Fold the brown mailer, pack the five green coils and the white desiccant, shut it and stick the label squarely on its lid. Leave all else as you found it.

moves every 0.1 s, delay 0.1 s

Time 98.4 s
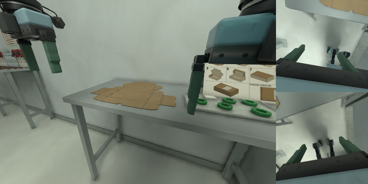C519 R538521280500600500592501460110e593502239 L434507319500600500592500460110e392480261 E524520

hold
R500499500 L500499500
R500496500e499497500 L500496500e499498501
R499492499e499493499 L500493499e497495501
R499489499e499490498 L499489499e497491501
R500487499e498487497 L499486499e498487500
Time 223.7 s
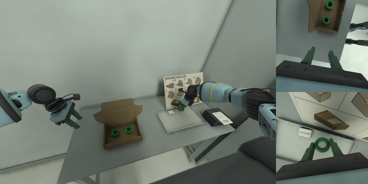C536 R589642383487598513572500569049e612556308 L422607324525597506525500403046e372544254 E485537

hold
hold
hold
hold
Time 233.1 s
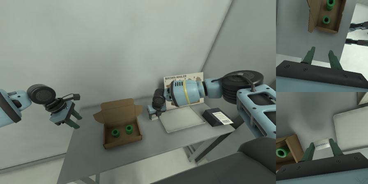C537 R527636353498600509597500524050e592545319 L422606324525597506525500403046e372544253 E485537

R449494480e463498509
R449496482e460501508
R448497484e458502506
R448499485e455504503
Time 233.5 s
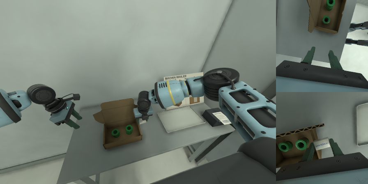C537 R505634345498600509597500524050e576545323 L422606324525597506525500403046e372544253 E485537

R447500486500500501500e454505501
R447502487e453508498
R448506487e452511495
R448509488e451514492
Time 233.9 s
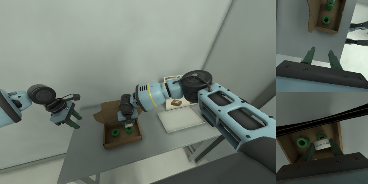C537 R482634339498600509597500524050e556548324 L422607324525597506525500403046e372544254 E485537

R451516489e453519489
R464523492e463522488
R477524496e475520489
R490517499e488513494
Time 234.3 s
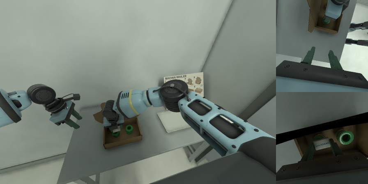C537 R464642335498600509597500524050e537555319 L422606324525597507525500403046e372544254 E485537

R498507500500500500510
hold
hold
hold
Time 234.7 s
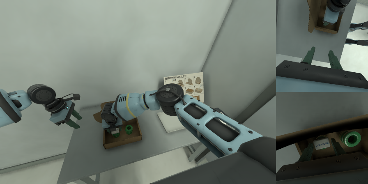C537 R463645334498600509597500524060e533558317 L422606324525597506525500403046e372544253 E485537

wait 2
R500490500 L513495519
R500479500500499500500 L526490537500500500494
R503472501501492501500 L532488545e535493542
R508471500501485502500 L528491540
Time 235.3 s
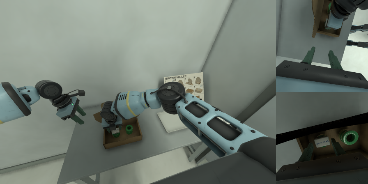C536 R463641335497600509597500525060e534556318 L427604332525597506525500403046e377544261 E485537

R512472499501482502500 L517493524
R515473498501481502500e525479507 L506497508
R518476498501481501500e527479506
R522478499501481501500
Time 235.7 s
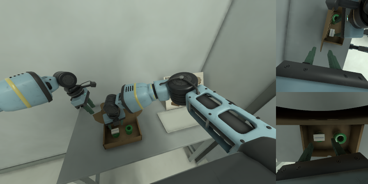C537 R467628334492599509588503548060e543547321 L435601343525597506525500403040e387542271 E485537

R524480500501481502500
R524480502501481502497
R525482503501481501500
R525482504501482501497
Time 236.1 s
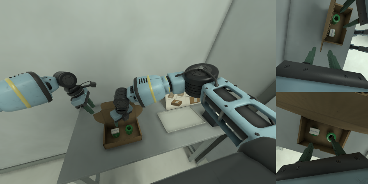C537 R477619334487599509570503571057e558541323 L435601343525597506525500403040e386542271 E485537

R525482506501482502500
R526484507501481502497e532492497
R525484509501481502500
R524484511501481501496
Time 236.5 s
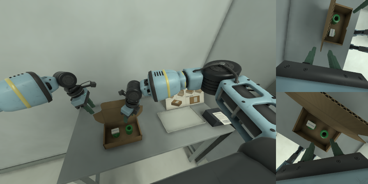C537 R488612336482598506548503588051e572537323 L435601343525597506525500403040e386542271 E485537

R523485513501481501500
R522486516501481502496
R521487520501482502500
R518488523501482501497
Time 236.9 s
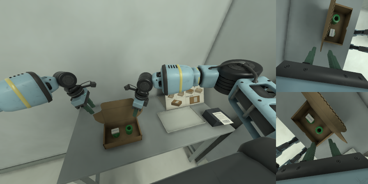C537 R498605342478597502521503598043e584537321 L435601343525597506525500403040e387542271 E485537

R514490525502481501500
R511493527502481502500e501502500
R508498528501481502500
R506502526501482501500
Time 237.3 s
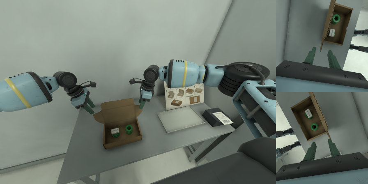C537 R505600353475597497493501600040e587538320 L435601343525597506525500403040e387542271 E485537

R503503516501489501500
R501501506501496500500
hold
hold
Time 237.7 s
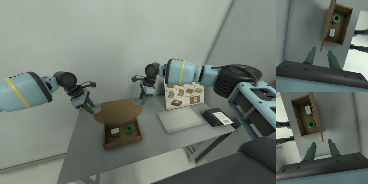C537 R506601360474596494476500597040e585540321 L435601343525597506525500403040e387542270 E485537

hold
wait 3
L500499500
hold
hold
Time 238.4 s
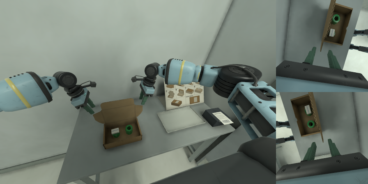C537 R506601360475597494476500597040e584540321 L435601343525597506525500403040e387542271 E485537

hold
R496512499500500500494 L503512501500500500494
R493524498500500500482 L506525502500500500482
R492530498 L507531502
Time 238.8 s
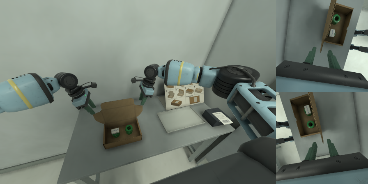C536 R505604360475597494476500597028e584541321 L436605343525597507525500403032e387543271 E485537

R493526499500501501490 L507526502500499500488
R496517496500508501500e500503500 L505516498500493500500
R499506494501515500500 L504506495501485500500
R501499494502518500500 L502500494501482501500e493492493
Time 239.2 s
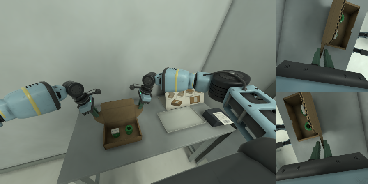C537 R503614358474596496484500599012e582546321 L438614343524597508532500405012e388549272 E485537

R501500493501518501500 L503500493501481500500e494491494
R500500494500519501500 L503500495501481500500
R499500494500519501500 L503500495501482500500
R499500494501518501500 L504501495501482500500
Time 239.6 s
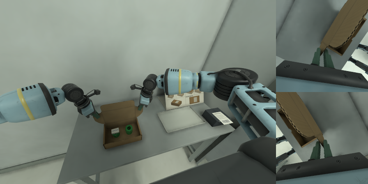C537 R503614356473596505512498599012e585543321 L439614341520597516558502418012e385546270 E485537

R499500495501518501500 L504500495501481500500
R498500495500518501500 L504500496501481500500
R498500495500519501500 L504500497501482499500
R497500495501519501500e497493501 L504500497501482499497e501494501
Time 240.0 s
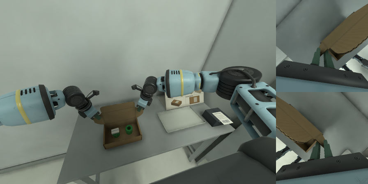C537 R503614354475596513538498592014e586542321 L441614339514596523578503437013e384544269 E485537

R496500495501518501500e495492501 L505500497501482499508e503493502
R496500495500518501500 L506500498501481499500
R495499496500519502500 L506500498501481499500
R495500496501519502500 L506500498501482499500
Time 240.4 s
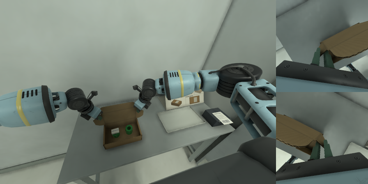C537 R502614352479596520562497578014e585539321 L442614338509596528592503461013e385542270 E485537

R495499496501518502500 L507500498501482499500
R495499496501518501500 L507500498501481499500
R495500496500518501500e489497502 L506501498501481499500
R495500496500519502500e489497502 L507501499501482499500
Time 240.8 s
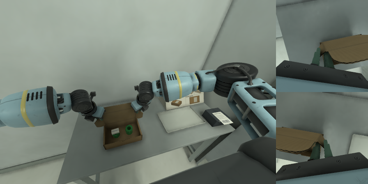C537 R501614350484595527581498558013e582539321 L444614337501595531599502488013e387542271 E485537

R495500497501519502500e489499502 L507501500501482499500
R495500497501518502500e488500503 L507501500501482499500
R494500497500518502500 L507500500501482499500e510498508
R494500497500519502500 L506500500501481499500e511498508
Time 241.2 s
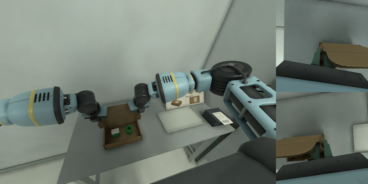C537 R499614349489594532594499533013e578538322 L446614337494595532599501516013e390542274 E485537

R494500498500518502500 L506500501501481499500e511499508
R495501498500518502500 L506501501501482499500e511501508
R496501499500517502487 L505501501501483499490
R498500499501511501500 L503500500501489499500
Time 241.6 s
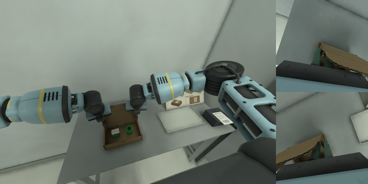C537 R497614348496594534600502507013e573538323 L448614337486594531591499542012e395542277 E485537

R500501498502504501500 L501501498501496499500
L502501498501500499500
R500502497501499500500 L502502498501501500500
R501504494506498501500 L503504494506502502500
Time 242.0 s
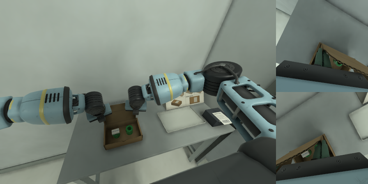C537 R497614348497593536600503500002e572539323 L448615337485593533588498548002e395542277 E485537

R502507489512496502500 L503507489511504504500
R503510486516497503500 L504510486515503505500
R502512486516498503500 L504512486516501505500
R502513486516499503500e493512502 L504513487516501504500e504512503
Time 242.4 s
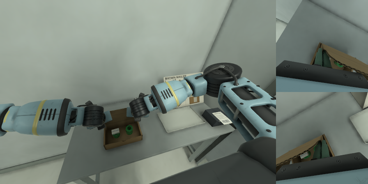C536 R499616344492583555600507504002e573540323 L449617332480583551590494544002e393543277 E485537

R502514487516499503500e490515502 L504515488515501504500e506515505
R501515488516499503500e488521502 L504516489515500504500e509520506
R500516489516499504500e485525501 L503517490516500504500e511524506
R500517490516499504500 L503518491516500504500e513526506
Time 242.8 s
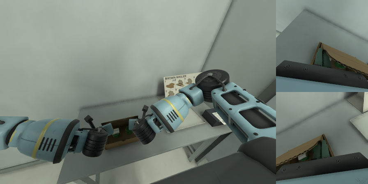C536 R500621339487565575599512506002e570547324 L450621327475566571590489542002e395549278 E485537

R499516492515499503500e486532498 L503517493515500504500
R499511495509500501500 L502512496508500502500
hold
hold
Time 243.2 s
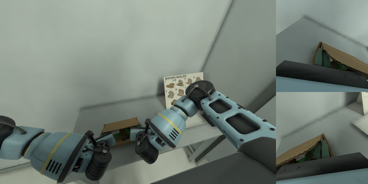C536 R501625335484549586598516509002e565558323 L451625324473549583591485539002e400559280 E485537

R498502500500495495516e504503499
R500501498501492492500e509505499 L501504501
R504493487501494493500
R510485478499497497500
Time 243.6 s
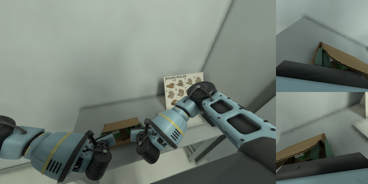C536 R501625335482550585598509516019e568559323 L451625324473549582591485539002e400559280 E485537

R518484493493498499500
R524488517486497498500e548466496
R516488533482496498500e548458493
R502486535481496499496e533462492
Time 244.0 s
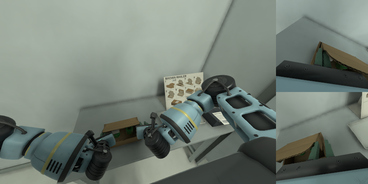C536 R509619335479561576598509519018e579552323 L452625324473550582591485539002e400559280 E485537

R482484517481496500500e507469497 L499504501499500500500
R466483496481496500493e484475502
R459486485481496499500e472481504
R458489484482496499497e469486504 L499503501
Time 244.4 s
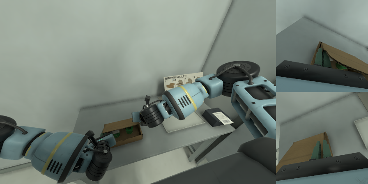C536 R499612339476580555597514522009e583538321 L452625324473549583591485539002e401559280 E485537

R457494487481496499500e467493504
R457499490481496499495e467500504
R464508490483496500500e471507503
R474516489486497500500
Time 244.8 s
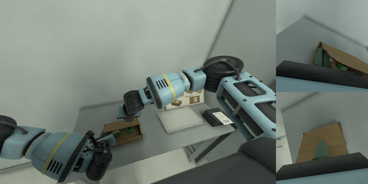C536 R481610333474592530595519523000e569534323 L452625324473549583591485539002e401559280 E485537

R487515491491498500500
R497509494
hold
hold
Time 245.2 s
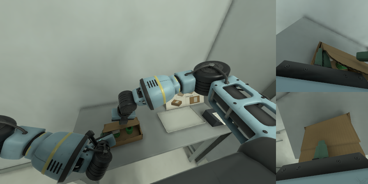C536 R476615330474595519595521524000e563539323 L452625324473549583591485539002e401559280 E485537

hold
hold
hold
R500501500
hold
R500501501
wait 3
L498503500497504504516
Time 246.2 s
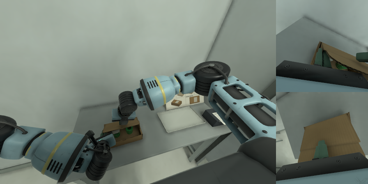C536 R476615330474595519595521524000e563539323 L452625324473549583591485539002e401559280 E485537

L498502498497508507500
L501493486498506505500
L501485474499502502500e497492499
L484488475e480496487
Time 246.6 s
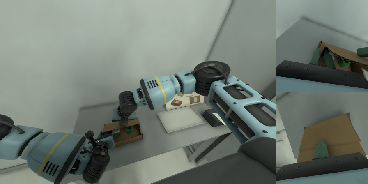C537 R476615330474595519595521524000e564539323 L452625321476550583594492532018e400557280 E485537

L462496482e455506467
L450501486e442513450
R499502498 L451501490499501501500e445512443
R500506494501500500500 L469499502498507504500e462505455
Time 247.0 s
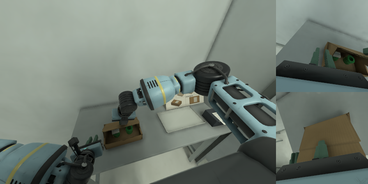C537 R476616330474595519595521524000e564539323 L439622312475550583594493532018e384559268 E485537

R502513490503500501500 L488500515495512508500e480499475
R503516488504501501500 L501500523494515510500
R503517489505501502500 L507500525494515510500
R503519489505501502500 L511502524493515510500
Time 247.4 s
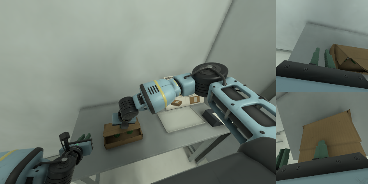C537 R477619327473594523595521524000e563541324 L431621317483554583598504518018e373558255 E485537

R502520490506501501500 L512502524493515510500
R502520492506502501500e493512500 L512502523493515509500
R501520493505502501500 L512503523494515509500e508492510
R501520495505501501500 L513504522494515509500e510494511
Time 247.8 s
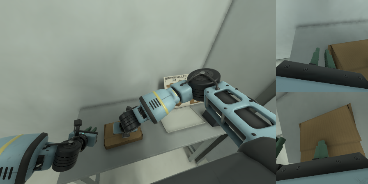C537 R478628323472590532595521524000e561546324 L436622327492560580598520494018e377551261 E485537

R501519496504501501500 L514506521493515510496
R501511498 L514505521493515510500
R501504499501500500500 L515507520493515510496
L516507519494515509500e519490518
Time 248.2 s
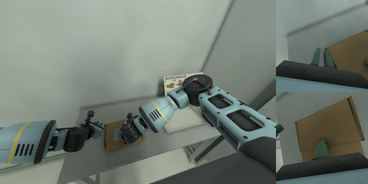C537 R478635322471588538595521523000e559552324 L441625337500567574590532471014e383547267 E485537

L517508518494515509500e519496516
L517508518493515510500e518501515
R500500500 L518507518493515510497e522498516
L519510516493515510500e525496518
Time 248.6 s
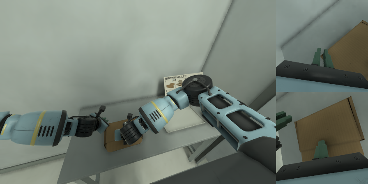C537 R478634321471587539595521524000e559552324 L449628345506574566576540448011e391545275 E485537

L519507517494515510500e525499516
L519511515494515510500e523507514
L519511514494515509494e525506513
L519513512493515510500e527506513
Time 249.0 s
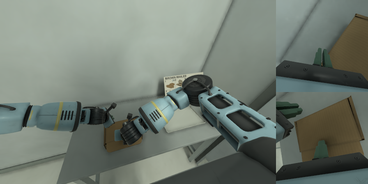C537 R478634321471588539595521524000e559552324 L457632352508582557556544429006e402545281 E485537

L518514511494515510500e526511512
L517518508494515510500e526515510
L515518506494514509500e526513509
L510511503496509506500
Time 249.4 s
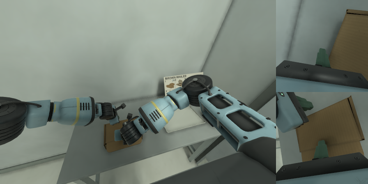C537 R478634321471588539595521524000e559552324 L465638357507588546532542415000e413549287 E485537

hold
hold
hold
hold
